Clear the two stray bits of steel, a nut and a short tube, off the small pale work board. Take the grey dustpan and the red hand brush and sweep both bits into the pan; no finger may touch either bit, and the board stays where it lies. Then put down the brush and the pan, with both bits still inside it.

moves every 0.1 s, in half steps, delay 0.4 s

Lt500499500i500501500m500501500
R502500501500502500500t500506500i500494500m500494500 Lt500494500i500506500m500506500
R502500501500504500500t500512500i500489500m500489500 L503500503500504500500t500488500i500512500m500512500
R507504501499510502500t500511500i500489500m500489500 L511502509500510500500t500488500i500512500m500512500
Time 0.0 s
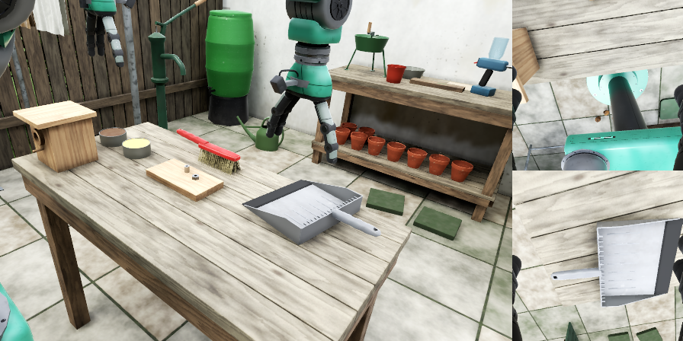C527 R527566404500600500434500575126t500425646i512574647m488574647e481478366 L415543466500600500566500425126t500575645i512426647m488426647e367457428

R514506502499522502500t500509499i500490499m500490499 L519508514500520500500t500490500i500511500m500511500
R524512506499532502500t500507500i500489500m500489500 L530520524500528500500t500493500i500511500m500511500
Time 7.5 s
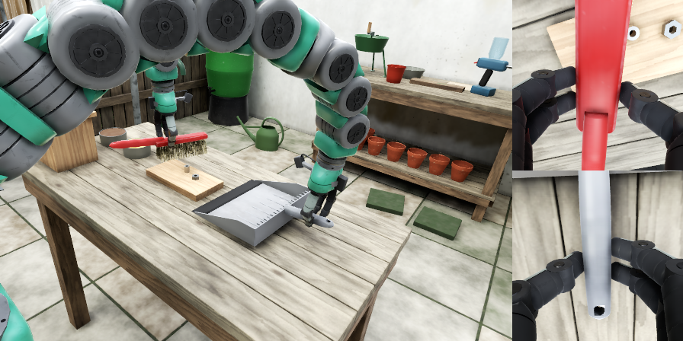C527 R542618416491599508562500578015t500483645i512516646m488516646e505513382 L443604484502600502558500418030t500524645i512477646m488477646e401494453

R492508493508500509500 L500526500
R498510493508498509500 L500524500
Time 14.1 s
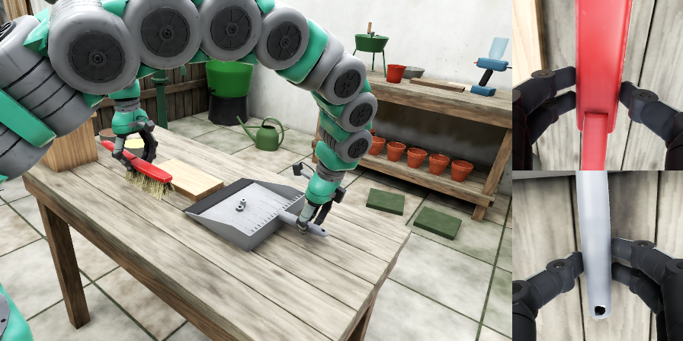C527 R539621413485598512561500579015t500483645i512516646m488516646e507515378 L430609454506600502439506421030t500524645i512477646m488477646e389490441

L500506500
hold
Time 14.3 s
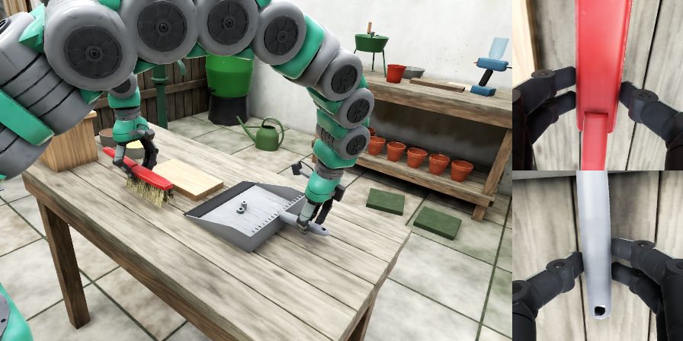C527 R540620413489599509561500579015t500483645i512516646m488516646e505513379 L430616454506600502439506421030t500524645i512477646m488477646e392495443

L500498500
hold
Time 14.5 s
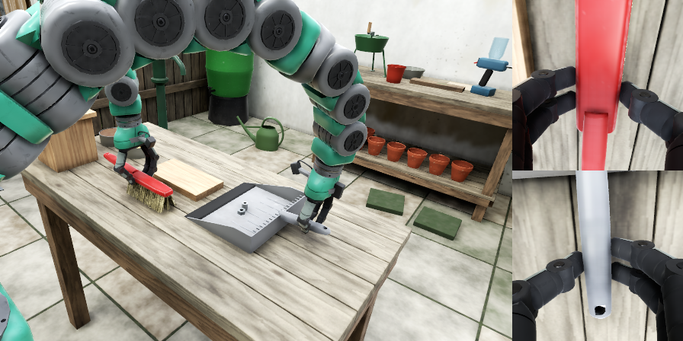C527 R540620413490599508561500579015t500483645i512516646m488516646e505513380 L430618454506600503439506421030t500524645i512477646m488477646e393496443

R500500500498500499500t500523489i500481492m500482492 L500500500t500477491i500519492m500519493
Rt500508497i500493498m500494498 Lt500492498i500507498m500507498
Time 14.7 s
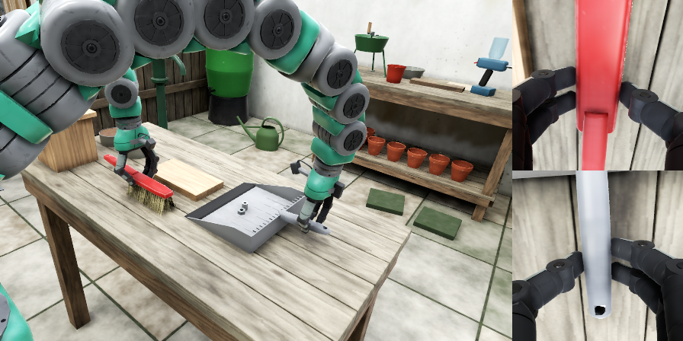C527 R540620413490599508561500579015t500483645i512516646m488516646e504513380 L430619454506600503439506421030t500524645i512477646m488477646e393496443

Rt500499500i500501500m500501500 Lt500501500i500499500m500499500
Rt500499500i500501500m500501500 Lt500501500i500499500m500499500
Rt500499500i500502500m500502500 Lt500501500i500498500m500498500
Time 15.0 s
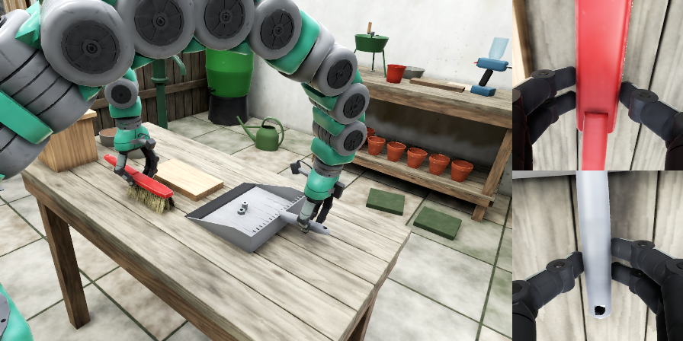C527 R540620413490599508561500579015t500483645i512516646m488516646e504513380 L430619454506600503439506421030t500524645i512477646m488477646e393496443

Rt500499500i500502500m500502500 Lt500501500i500498500m500498500
Rt500495500i500506500m500506500 Lt500505500i500494500m500494500
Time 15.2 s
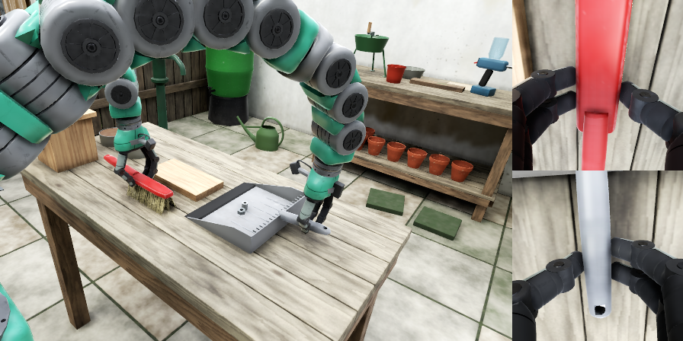C527 R540620413491599507561500579016t500483645i512516646m488516646e504512380 L430619454506600503439506421030t500524645i512477646m488477646e393496443

Rt500492500i500507500m500507500 Lt500508500i500493500m500493500
Rt500494500 Lt500506500
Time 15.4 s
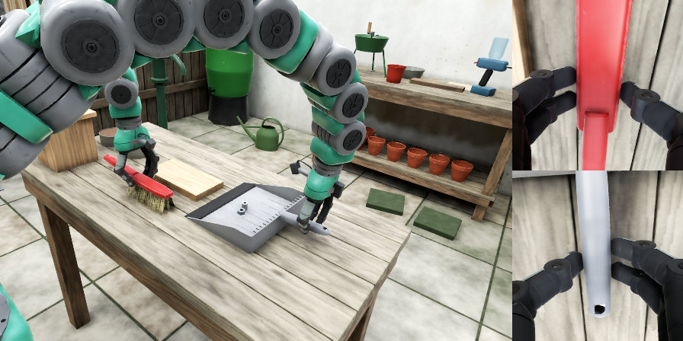C527 R540620413491599507561500579020t500481645i512518646m488518646e504512380 L430619454506600503439506421034t500526645i512476647m488476647e393496443

hold
Rt500498500i500502500m500502500 Lt500502500i500497500m500497500
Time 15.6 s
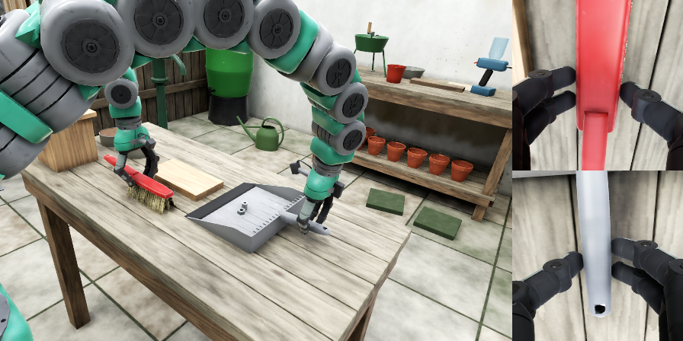C527 R540620413491599507561500579021t500480645i512519647m488519647e504512380 L430619454506600503439506421035t500527645i512474647m488474647e393496443

R500498500t500493500i500507500m500507500 L500496500t500507500i500493500m500493500
R501490498t500488500i500513500m500512500 L500490500t500512500i500488500m500488500
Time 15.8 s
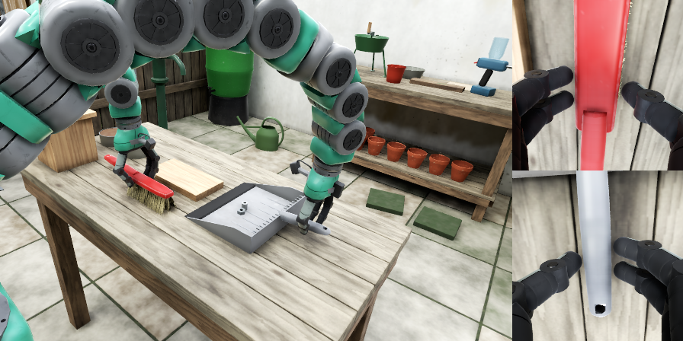C527 R540620413491599507561500579029t500476646i512522647m488523647e504512380 L430619454506600503439506421043t500531645i512470647m488471647e393496443

R503474497t500484500i500517500m500517500 L498474499t500514500i500486500m500486500
R504456495t500483500i500517500m500517500 L498456499
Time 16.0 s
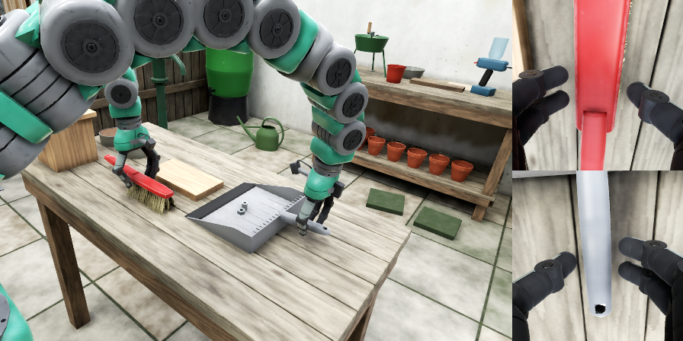C527 R540620413491599507561500579035t500473646i512525647m488526647e504512380 L430619454506600503439506421049t500534645i512467647m488467647e393496443

R507438495 L498438499
R507426495t500494500 L494426498
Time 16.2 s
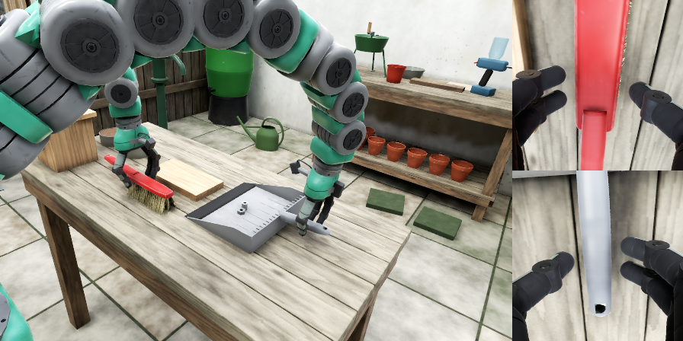C527 R540620413491599507561500579042t500470646i512529647m488529647e504512380 L430618454506600503439506421056t500537645i512464647m488464647e393496443

R507420495 L494422498
R510420495 L496422499
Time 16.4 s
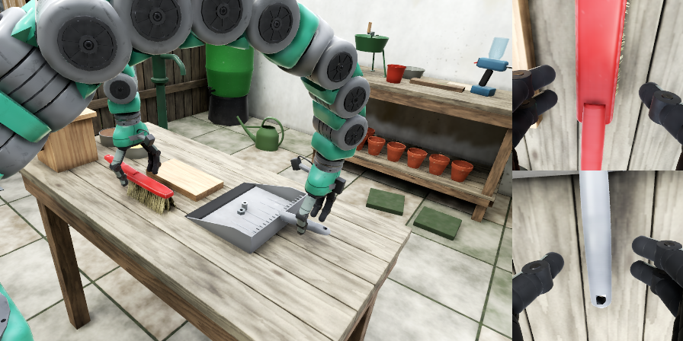C527 R540616412491599507561500579062t500460646i512539647m488539647e504511379 L430615454507600503439506421074t500546645i512455647m488455647e392494442

R507432495 L496434499
R505450497 L497450497
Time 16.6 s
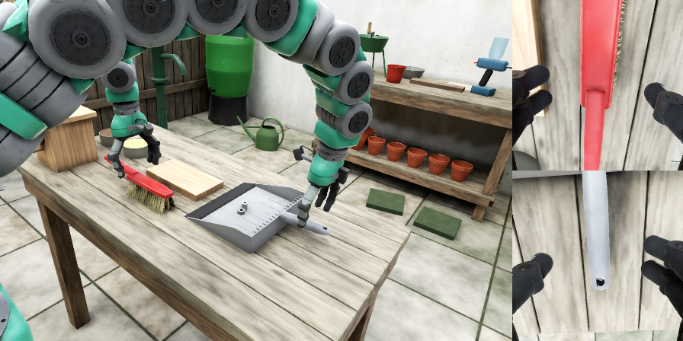C527 R541609412491599507561500579077t500452646i512546647m488546647e502507378 L430608454507600503439506421079t500549645i512452647m488452647e388490441

R504468498 L497470497
R501484498 L500484500
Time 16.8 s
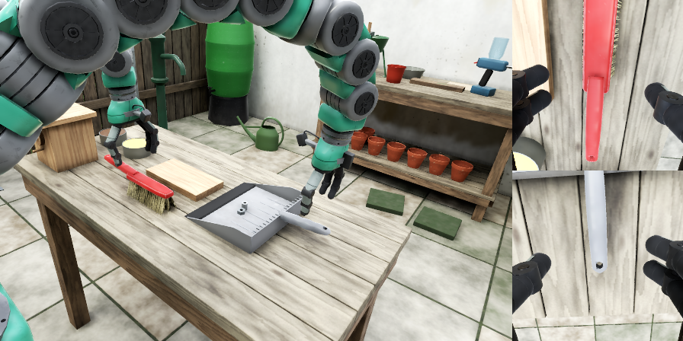C527 R542598411491599508561499579079t500451646i512547647m488547647e500500376 L429597454507600503439507421080t500549645i512452647m488452647e382482438

hold
hold
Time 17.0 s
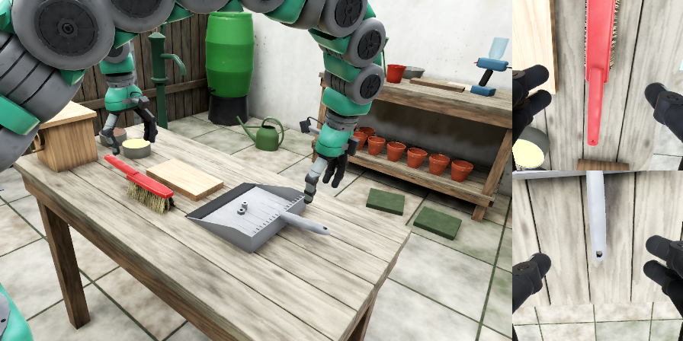C527 R543592411491599508561499579079t500451646i512548647m488548647e499497375 L429591454507600503439506421080t500549645i512452647m488452647e379479437

hold
hold
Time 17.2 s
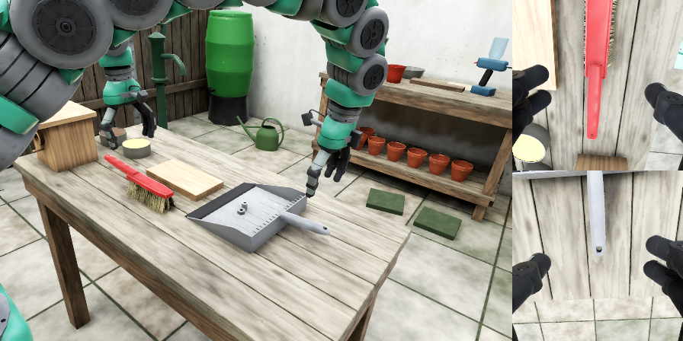C527 R543590410491599507561500579079t500451646i512548647m488548647e499496375 L429589453507600503439506421080t500549645i512452647m488452647e379478437

hold
hold
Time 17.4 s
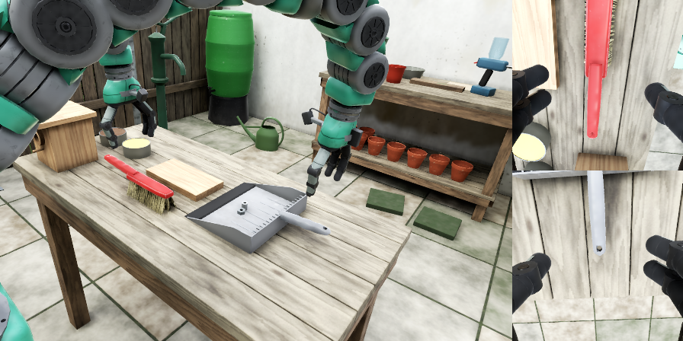C527 R543590410491599507561500579079t500451646i512548647m488548647e499496375 L429589453507600503439506421080t500549645i512452647m488452647e379478437

hold
hold
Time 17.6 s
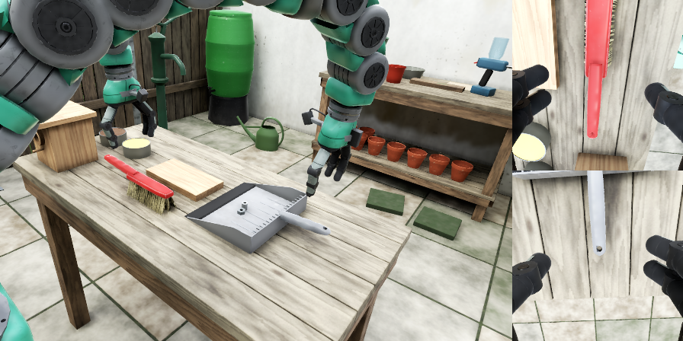C527 R543590410491599507561500579079t500451646i512548647m488548647e499496375 L429589453506600503439506421080t500549645i512452647m488452647e379478437

hold
hold
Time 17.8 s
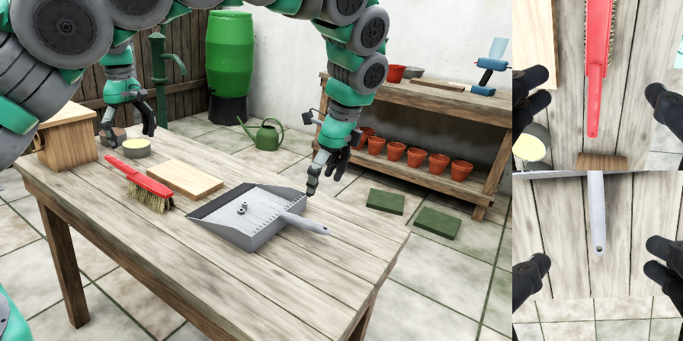C527 R543590410491599507561500579079t500451646i512548647m488548647e499496375 L429589454506600503439506421080t500549645i512452647m488452647e379478437

hold
hold
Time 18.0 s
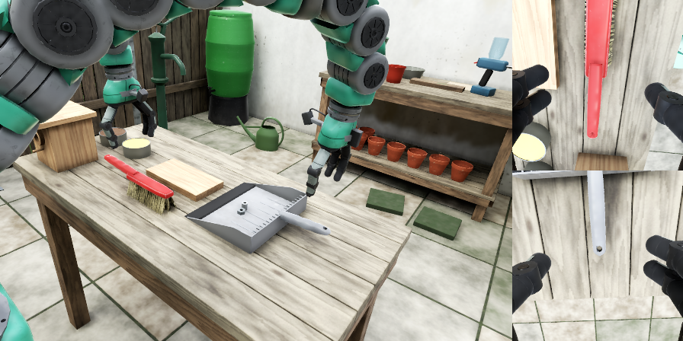C527 R543590410491599507561500579079t500451646i512548647m488548647e499496375 L429589454506600503439506421080t500549645i512452647m488452647e379478437

done
